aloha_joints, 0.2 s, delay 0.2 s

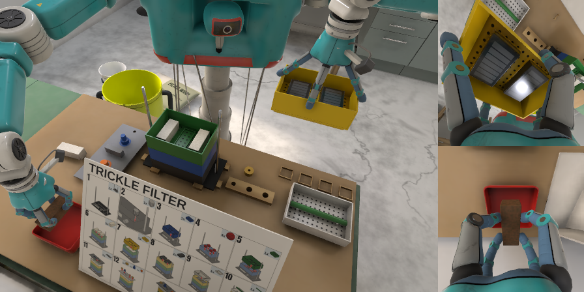R joints 69 49 -73 53 89 -76 -7, 583 -383 119, 0 1 -100, 91 41 1, 41, tips 0 -27 123, 27 0 123, 0 27 123, -27 0 123. L joints 86 65 -59 118 -75 99 46, 385 219 355, 1 0 -100, 89 -46 1, 114, tips 0 64 124, 93 0 112, 0 -64 124, -90 0 114. Torso joints 482. Base. Camera 860 -15 702, -65 3 -76, -1 100 5
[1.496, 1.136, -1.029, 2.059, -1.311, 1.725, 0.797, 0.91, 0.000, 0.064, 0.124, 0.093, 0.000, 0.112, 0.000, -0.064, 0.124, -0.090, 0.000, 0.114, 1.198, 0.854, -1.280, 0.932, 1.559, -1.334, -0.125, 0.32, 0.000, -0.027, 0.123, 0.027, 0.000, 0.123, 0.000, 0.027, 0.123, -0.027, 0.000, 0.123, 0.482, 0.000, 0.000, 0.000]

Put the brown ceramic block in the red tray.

[1.497, 1.136, -1.028, 2.058, -1.309, 1.726, 0.797, 0.79, 0.000, 0.031, 0.123, 0.087, 0.000, 0.116, 0.000, -0.015, 0.119, -0.085, 0.000, 0.117, 1.160, 0.826, -1.280, 0.907, 1.541, -1.294, -0.131, 0.21, 0.000, -0.017, 0.119, 0.011, -0.001, 0.117, 0.000, 0.011, 0.117, -0.011, -0.001, 0.117, 0.482, 0.000, 0.000, 0.000]
